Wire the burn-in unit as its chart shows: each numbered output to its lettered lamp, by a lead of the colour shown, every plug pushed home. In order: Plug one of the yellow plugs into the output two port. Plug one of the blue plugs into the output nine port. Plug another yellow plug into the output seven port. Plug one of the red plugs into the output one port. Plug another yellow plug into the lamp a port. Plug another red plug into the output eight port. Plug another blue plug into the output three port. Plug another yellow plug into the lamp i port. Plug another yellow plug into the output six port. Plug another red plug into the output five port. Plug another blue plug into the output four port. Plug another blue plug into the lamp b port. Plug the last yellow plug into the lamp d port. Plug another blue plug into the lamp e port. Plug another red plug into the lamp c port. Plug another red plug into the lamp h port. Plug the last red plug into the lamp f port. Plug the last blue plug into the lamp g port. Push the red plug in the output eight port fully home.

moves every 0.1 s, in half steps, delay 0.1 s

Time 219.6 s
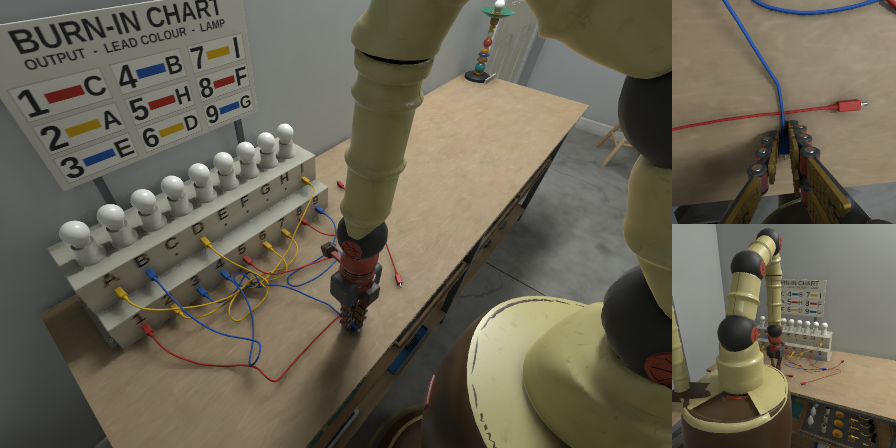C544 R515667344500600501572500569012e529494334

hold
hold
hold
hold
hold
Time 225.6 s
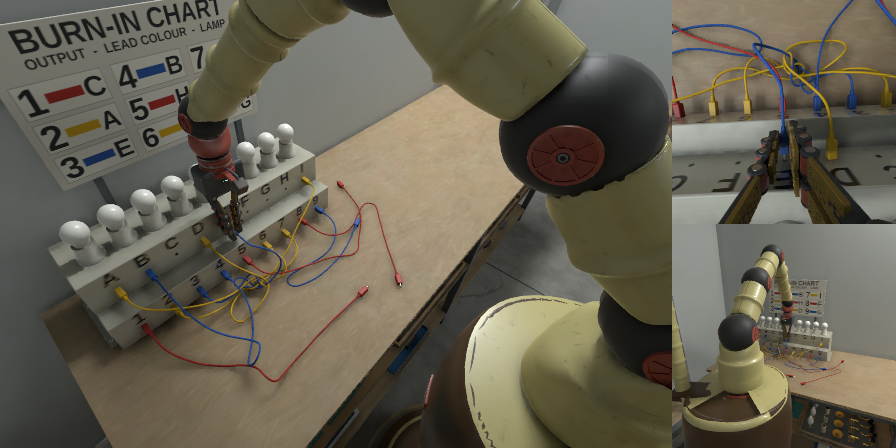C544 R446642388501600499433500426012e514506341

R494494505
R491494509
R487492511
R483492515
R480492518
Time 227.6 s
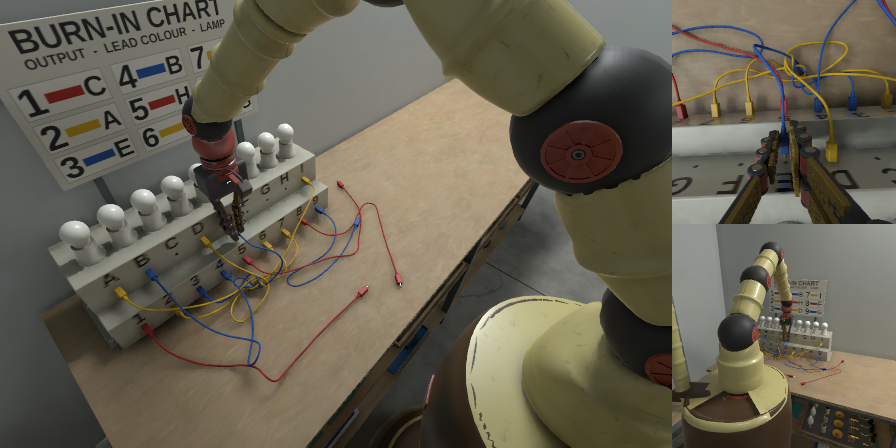C544 R447641387499600501433500426012e516504340

hold
hold
hold
R502498496
hold
hold
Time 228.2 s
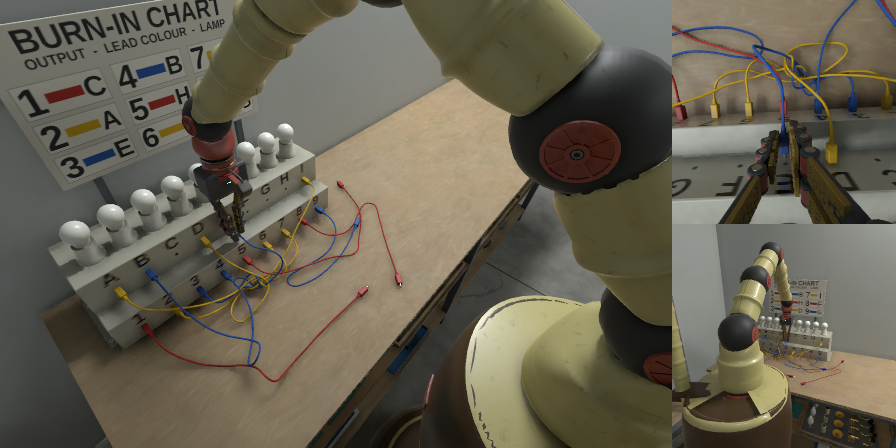C544 R447642387499600501433500426012e516504340

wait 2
R498494502
R494494505498500500500
R494496505
R494498505
R494496505
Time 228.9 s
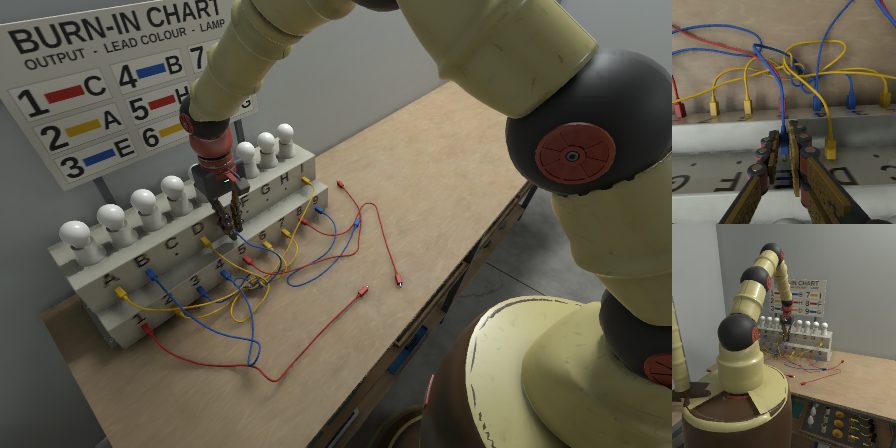C544 R446641387499600500433500426012e515505341

R493492507
R493492507
R491490509
R487490513
R483490515
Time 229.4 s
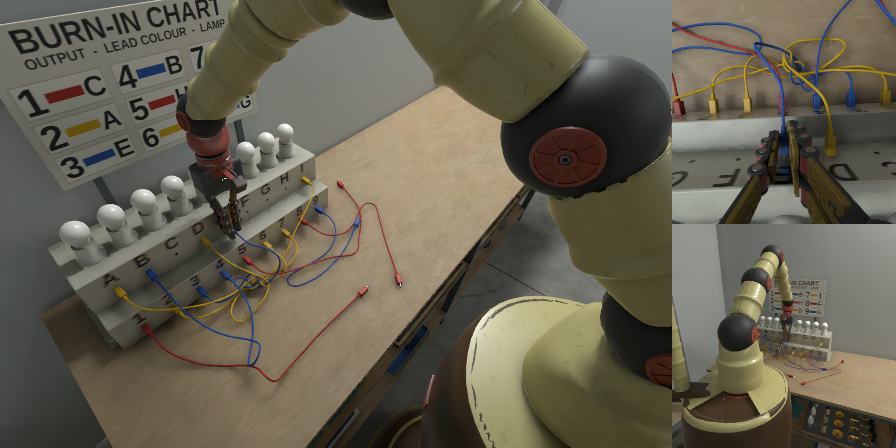C544 R445641388501600499433500426012e514507342

R480490518
R500498502500500500500
hold
hold
hold
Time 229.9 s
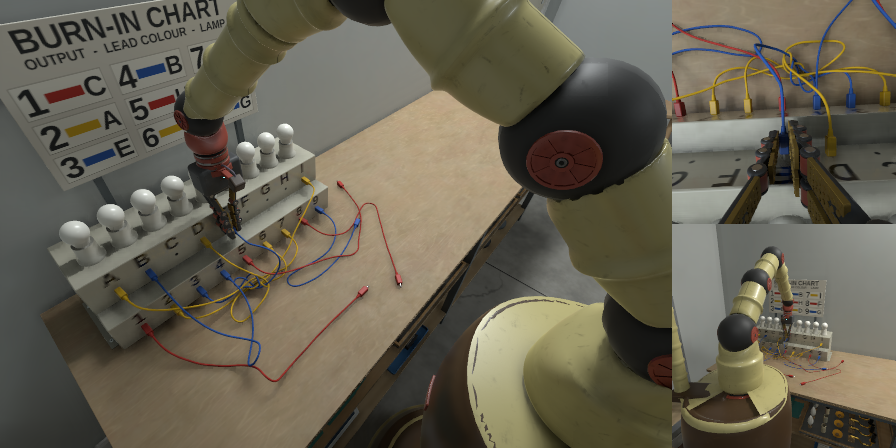C544 R445642388502600498433500426012e513508342

hold
hold
hold
R502492498504500504500
R502494498505500506500
R506496495
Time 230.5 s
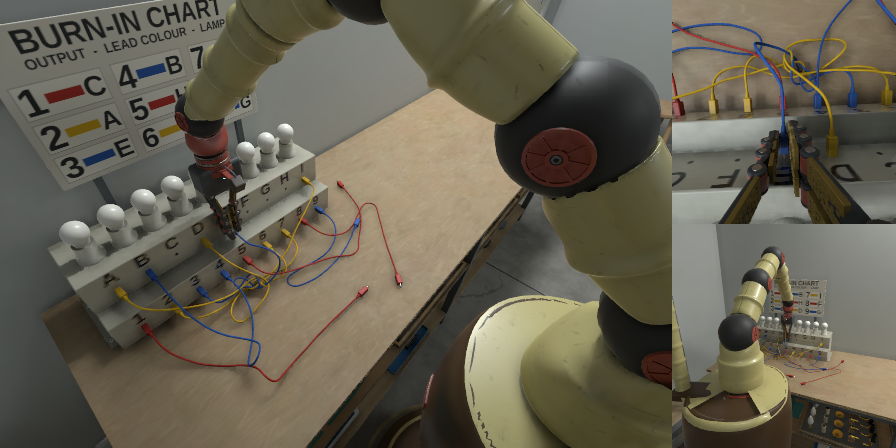C544 R445642389502600498433500426012e514507342

R511496491
R513494489
R515498487
R509498493
hold
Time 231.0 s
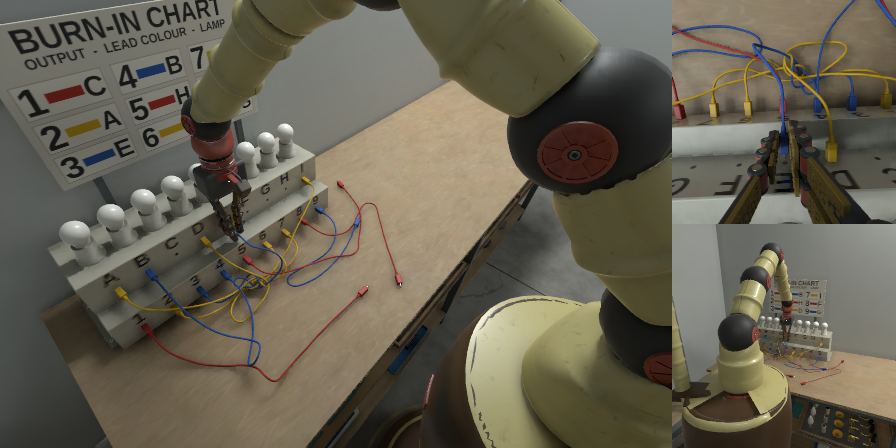C544 R447642387499600500433500426012e515504340

hold
R500498502
R496498506500498498500
R496498506
R496498504
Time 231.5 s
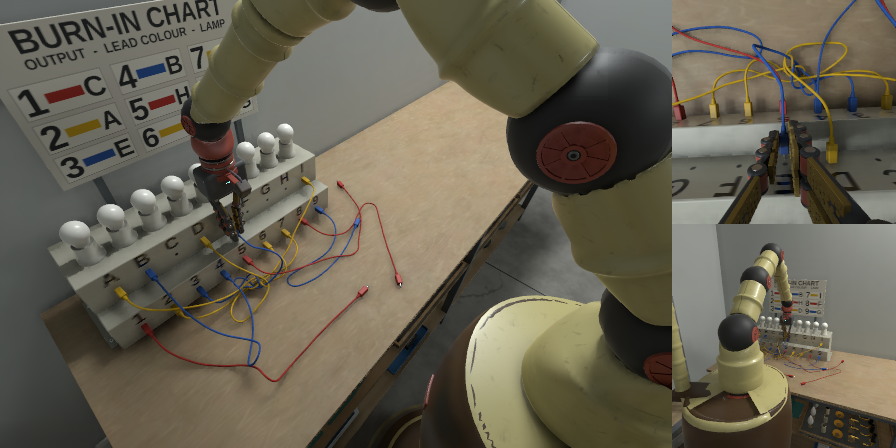C544 R447642387500600500433500425012e515505341

R496498504
R496496504500500502500
R496496504
R496494504500500500506
R496492504
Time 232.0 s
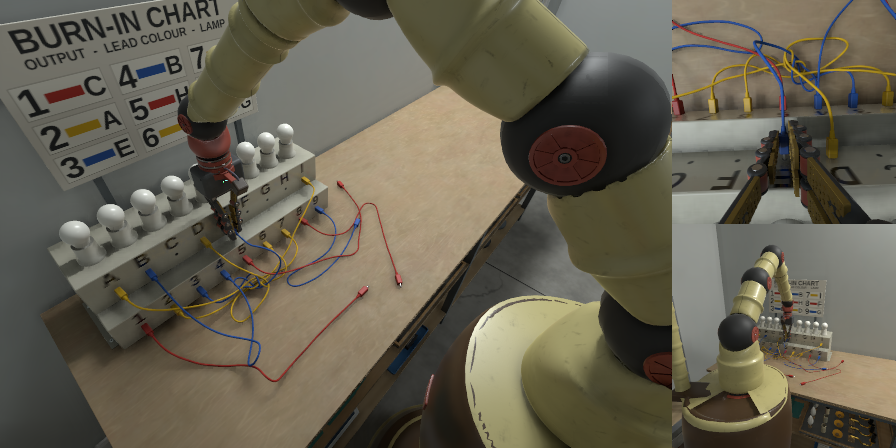C544 R445643388500600500434500425012e514507341

R496490504
R496488504
R496486506
R494484505
R494484505
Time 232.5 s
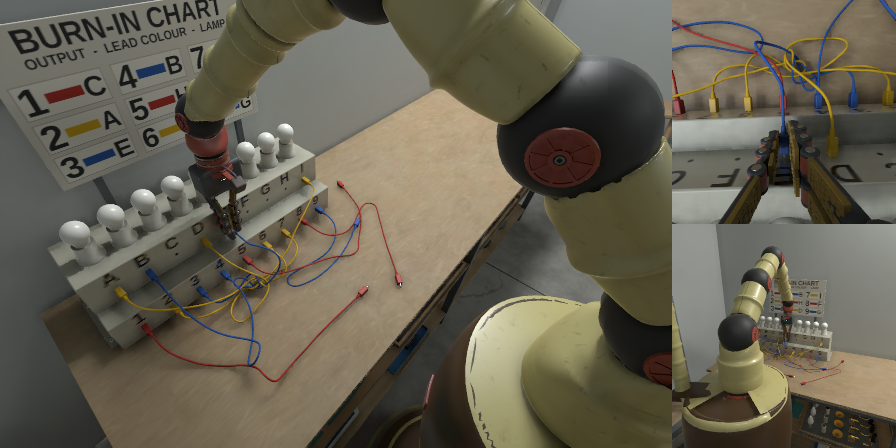C544 R445642389502600499434500425012e513508342

R494484505
hold
hold
R494484505
R494482505
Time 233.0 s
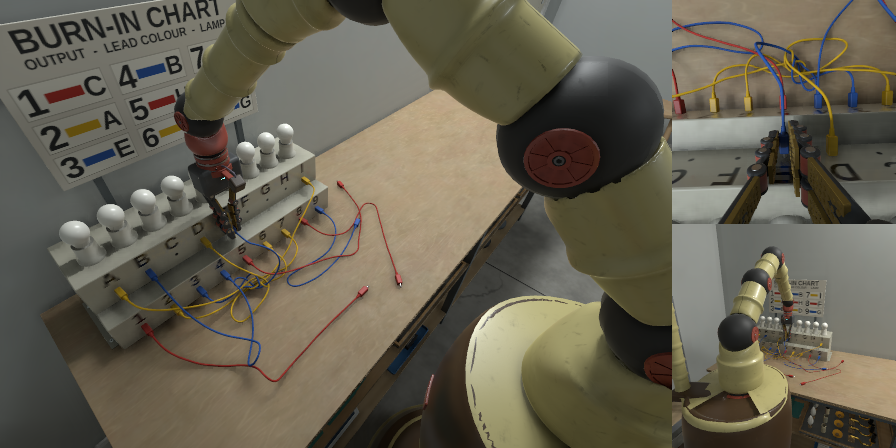C544 R445642389502600499434500425012e513508342

hold
hold
R494486505
R491488507
R491490509
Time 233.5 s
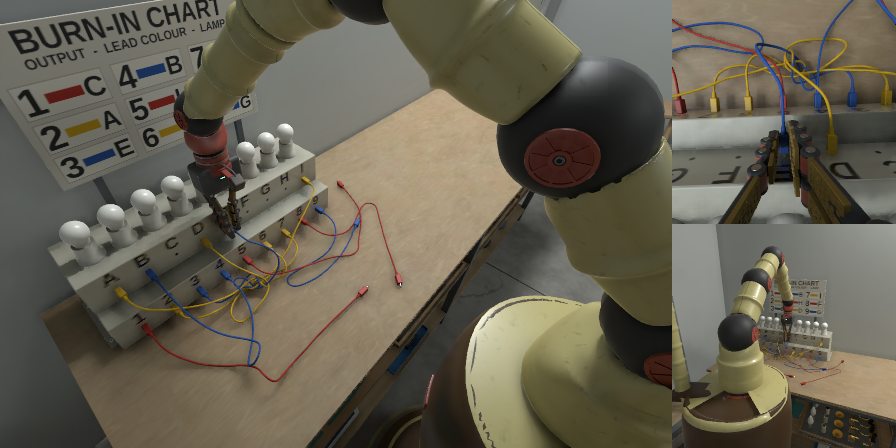C544 R445641389502600499434500425012e513508342

R491490509
hold
hold
R496494504504500504490
R502496498504500504512
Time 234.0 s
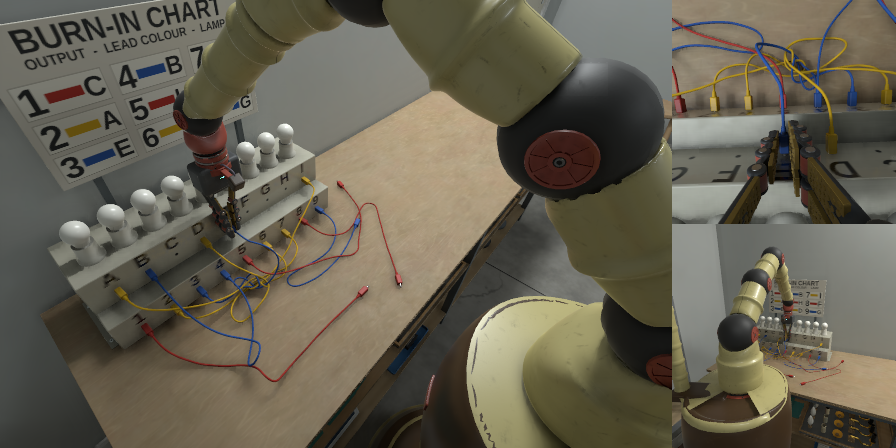C544 R444642389502600499434500425012e513509342

hold
hold
hold
hold
hold
